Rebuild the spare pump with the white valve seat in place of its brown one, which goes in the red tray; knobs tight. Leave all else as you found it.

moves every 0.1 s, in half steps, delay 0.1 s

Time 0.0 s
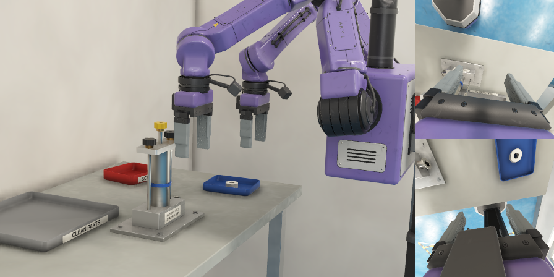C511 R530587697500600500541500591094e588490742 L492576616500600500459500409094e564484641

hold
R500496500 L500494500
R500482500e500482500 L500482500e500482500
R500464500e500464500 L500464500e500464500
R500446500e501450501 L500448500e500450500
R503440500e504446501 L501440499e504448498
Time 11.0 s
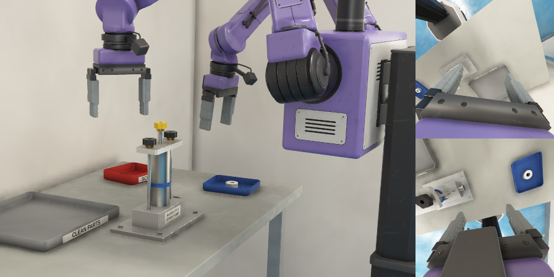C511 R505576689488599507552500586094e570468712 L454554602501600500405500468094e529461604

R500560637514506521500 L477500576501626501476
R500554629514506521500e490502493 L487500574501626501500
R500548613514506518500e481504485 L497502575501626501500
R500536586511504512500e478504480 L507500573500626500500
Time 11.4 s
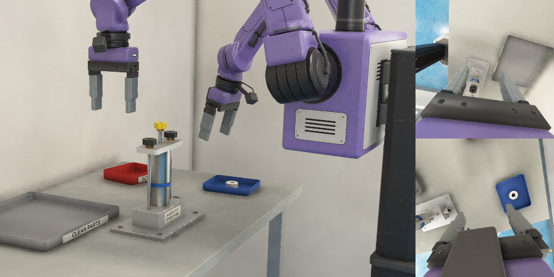C511 R505585710478597514555501584094e570468714 L450554614500600500407500536070e523461598

R500526559508504510500e479504478 L515502573500626500500
R499514534e486502482 L524502570500626500500
Re492500488 L533502568503626500500
L542500567503626500500
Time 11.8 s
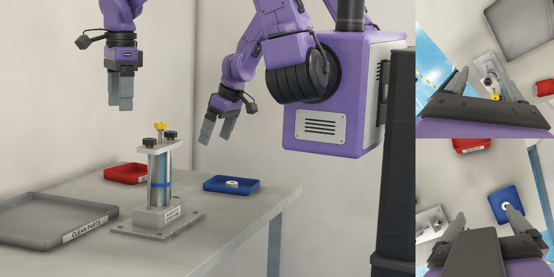C511 R505591723472594519557500582094e567469712 L453555629500600499468501595070e518462593

L548502570501628499500
L550502570500628500500
L550504570500626500500e441524458
L552504568501626499500e412546442
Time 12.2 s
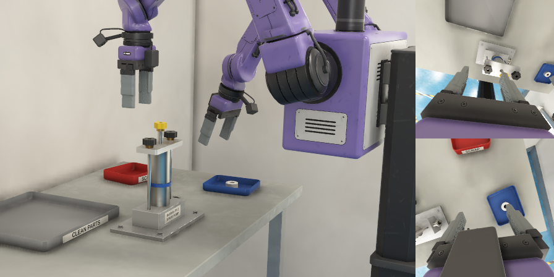C511 R505591723472594519557500582094e567469711 L461555641500600500545500589070e513463587

L552502568501626499500e389570441
L547500567503626500500e386584459
L547500567503624500500e400584486
R501500501 L546500566503618500500e411586506
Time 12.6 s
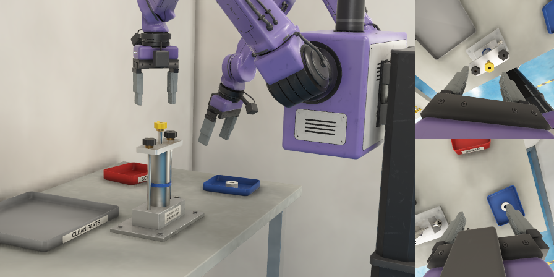C511 R505591723472594519557500582094e567469711 L470556653500600499595500531070e496473578

L546502563500608500500e422588518
L537500549500586500500e439578520
L525500536501562499500e459560519
L514500518501534499500e475538510
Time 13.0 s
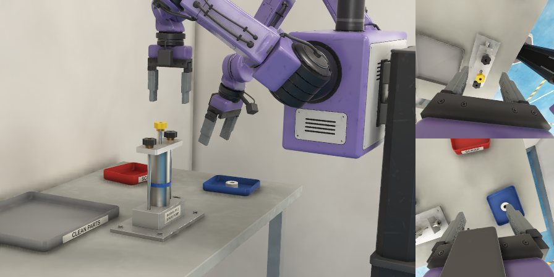C511 R505591723472594519557500582094e567469711 L477556664500600499595500469070e482488580

Le486524504
L503500503500504500500
L501500501
hold
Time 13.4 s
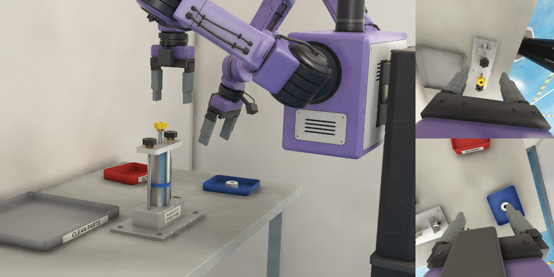C511 R505591723472594519557500582094e567469711 L478556665500600500591500459070e479493582

hold
hold
L500524497500500500468e487522496
L499548499e476544497
L499572499
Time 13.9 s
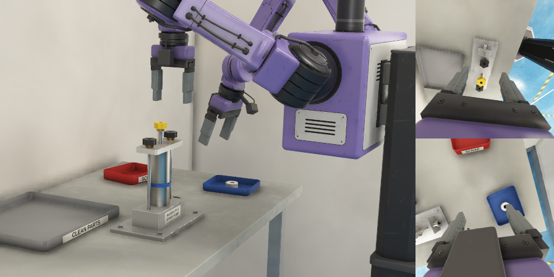C511 R505591723472594519557500582094e567469711 L478557665500600500591500459068e478494582

L497582500503500500500
L499578499
L501566499
L501550499500500500500
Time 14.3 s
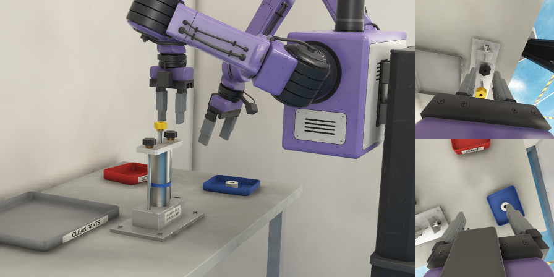C511 R505591723472594519557500582094e567469711 L478570665500600500591500459038e474503582

L500536500
L500522500
hold
hold
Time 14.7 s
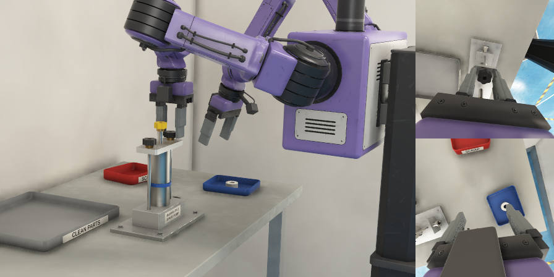C511 R505591723472594519557500582094e567469711 L478578665500600500591500459038e473506583

hold
L500500500500500500462
hold
hold
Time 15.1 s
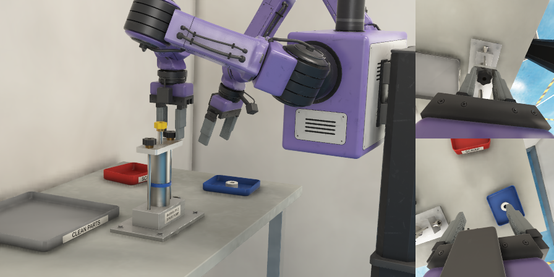C511 R505591723472594519557500582094e567469711 L478578665500600500591500459037e473506583

hold
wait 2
L500500500500450500500
L500500500500400500500e512470505
L500500500500364500500
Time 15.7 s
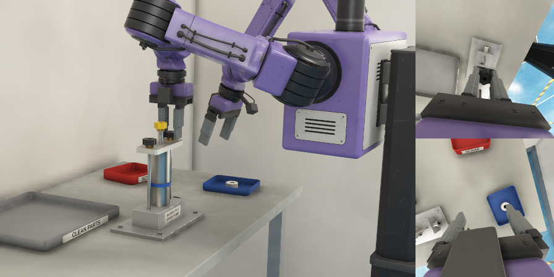C511 R505591723472594519557500582094e567469711 L478578665500600500596500473026e473505583

L499500499500356500500
L499500499500354500500e525448514
L500500497500354500500
L500500497500354500500
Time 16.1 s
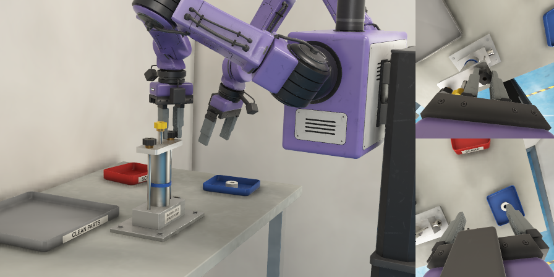C511 R505591723472594519557500582094e567469711 L478578665500600500582500557026e477497585

L500500497500354500500e537448522
L501500499500354500500
L501500499500354500500
L501500499500354500500
